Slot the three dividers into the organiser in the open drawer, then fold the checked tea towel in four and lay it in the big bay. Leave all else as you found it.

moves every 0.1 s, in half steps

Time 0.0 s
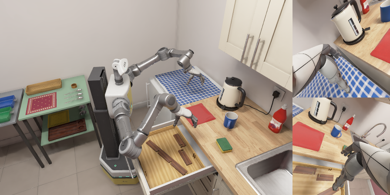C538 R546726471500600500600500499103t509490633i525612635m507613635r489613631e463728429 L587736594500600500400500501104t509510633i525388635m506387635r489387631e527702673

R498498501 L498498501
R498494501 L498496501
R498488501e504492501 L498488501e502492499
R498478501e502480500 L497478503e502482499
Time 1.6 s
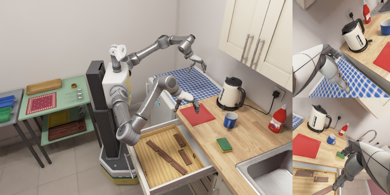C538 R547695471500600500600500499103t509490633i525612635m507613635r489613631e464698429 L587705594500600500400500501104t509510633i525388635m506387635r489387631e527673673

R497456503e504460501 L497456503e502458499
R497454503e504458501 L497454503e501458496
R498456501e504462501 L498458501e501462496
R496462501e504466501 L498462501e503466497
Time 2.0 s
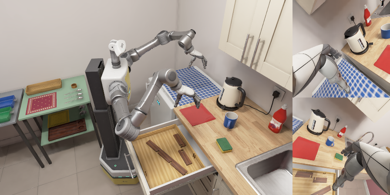C538 R547687471500600500600500499103t509490633i525612635m507613635r489613631e464689429 L587696594500600500400500501104t509510633i525388635m506387635r489387631e527663673

R497460503e504466501 L498460501e503464497
R497460503e504464501 L497460503e502464499
R496458501e504462501 L497460503e502464499
R496456501e504460501 L497456503e503462497
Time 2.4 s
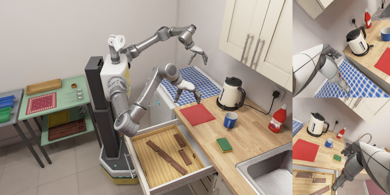C538 R546677471500600500600500499103t509490633i525612635m507613635r489613631e463680429 L587687594500600500400500501104t509510633i525388635m506387635r489387631e527655673

R498456501e506460501 L498456501e503462497
R497462503e504464501 L498462501e502464499
R497472503e502470500 L498472501e502468499
R498482501e502482500 L497482503e502480499
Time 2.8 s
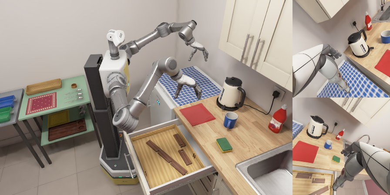C538 R546670471500600500600500499103t509490633i525612635m507613635r489613631e463672429 L587680594500600500400500501104t509510633i525388635m506387635r489387631e527646673

R498490501
hold
hold
hold
hold
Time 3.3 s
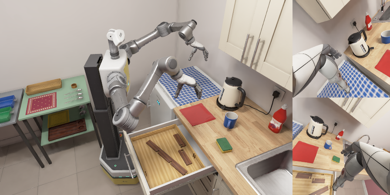C538 R547670471500600500600500499103t509490633i525612635m507613635r489613631e463671429 L588679594500600500400500501104t509510633i525388635m506387635r489387631e527645673

B500499497
B500498486
B500496472
B499494458
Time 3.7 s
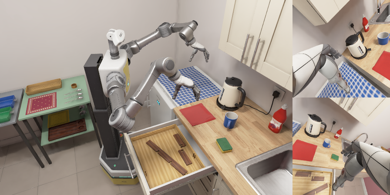C538 R543669468500600500600500496103t509490633i525612635m507613635r489613631e456671426 L588679589500600500400500504104t509510633i525388635m506387635r489387631e531645668

B499492446
B499491437
B498490432
B498489430
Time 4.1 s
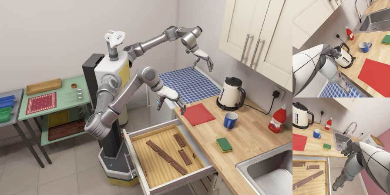C538 R517670440500600500597500476103t509490633i525612635m507613635r489613631e426671418 L585679551500600500403500524104t509510633i525388635m506387635r489387631e544645642

B499489430
B499490434
B499492441
B499493451
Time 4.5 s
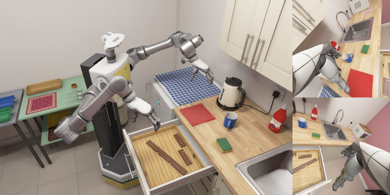C538 R490670421500600501591500459103t509490633i525612635m507613635r489613631e393671416 L576679517500600501409500541104t509510633i525388635m507387635r489387631e553645611

B499495464
L501498506 B499497479
B500499490
B502501489
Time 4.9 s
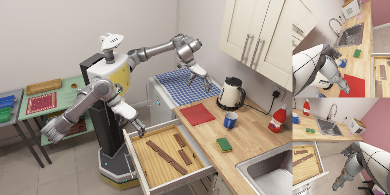C538 R473670413500600500587500451103t509490633i525612635m507613635r489613631e380671417 L569679501500600501413500549104t509510633i525388635m506387635r489387631e555645600

B504503477
B507505463
B509506450
B511507440
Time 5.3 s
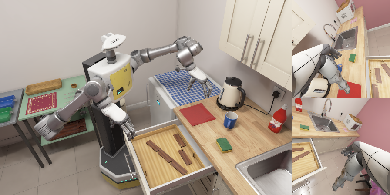C538 R463669409500600500582500443103t509490633i525612635m507613635r489613631e367671422 L566679489500600500418500557104t509510633i525388635m506387635r489387631e560645585

B512508434
B513509430
B512509430
B512508432
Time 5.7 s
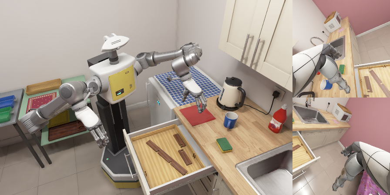C538 R432670403500600500567500426103t509490633i525612635m507613635r489613631e344671435 L550679456500600500433500574104t509510633i525388635m506387635r489387631e566645554

B511507438
B509506447
B507505460
B505504473
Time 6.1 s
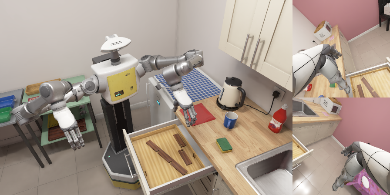C538 R408670403500600500554500416103t509490633i525612635m507613635r489613631e327671449 L534679436500600501446500584104t509510633i525388635m506387635r489387631e567645530

B502502487
hold
hold
hold
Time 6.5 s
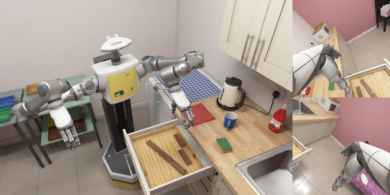C538 R406669404500600500552500415103t509490633i525612635m507613635r489613631e325671452 L532679434500600500448500585104t509510633i525388635m506387635r489387631e566645527

hold
hold
hold
hold
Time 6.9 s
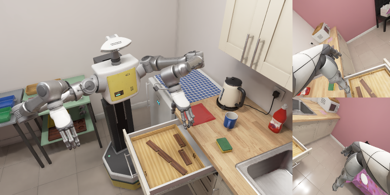C538 R406670403500600500552500415103t509490633i525612635m507613635r489613631e325671452 L532679434500600500448500585104t509510633i525388635m506387635r489387631e566645527

hold
hold
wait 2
Lr499517501
Lr499546491
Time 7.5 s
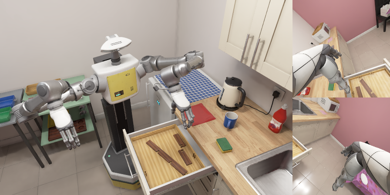C538 R406670403500600500552500415103t509490633i525612635m507613635r489613631e325671451 L532679434500600500448500585104t509510633i525388635m506387635r488391632e566645527

Li501500500r500565460
Lr501548443
Lr502519454
Lr501502479
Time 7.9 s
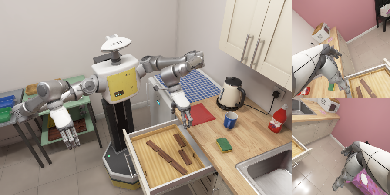C538 R406670403500600500552500415103t509490633i525612635m507613635r489613631e325671451 L532679434500600500448500585104t509510633i526388635m506387635r489457575e566645527

hold
Lr500500498
Ri499500500m500496500
Ri497500500m499475496r499483501
Ri494500500m499446477r499454491
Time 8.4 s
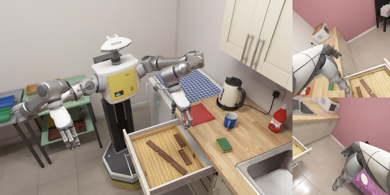C538 R406670403500600500552500415103t509490633i524612635m506609635r489612631e325671451 L532679434500600500448500585104t509510633i526388635m506387635r489457571e566645527

Ri493500499m500444458r500435460
Rm501467455r501452443
Rm501488473r502481454
Rr501498479
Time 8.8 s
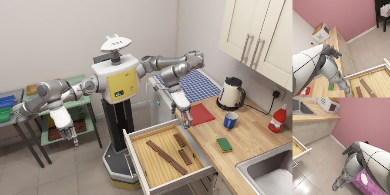C538 R406670403500600500552500415074t509490633i517612634m506549589r488543583e325671452 L532679434500600500448500585104t509510633i526388635m506387635r489457571e566645527

Rm500499494
Rr500500498
hold
hold
